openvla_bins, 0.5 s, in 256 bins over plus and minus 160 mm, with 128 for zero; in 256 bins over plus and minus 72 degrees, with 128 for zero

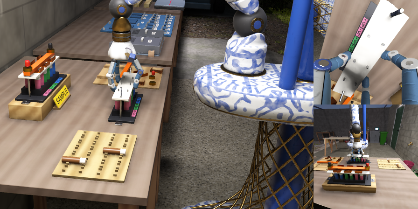R -114 -70 1361, -1 91 40, -100 -5 9, 70, tips 0 -42 149, 38 21 147, -38 21 146. Base. Camera 557, 5 -92 -39

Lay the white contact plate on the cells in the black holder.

127 135 131 128 128 128 98 128 128 128 128 128 128 128 128 128 128 128 128
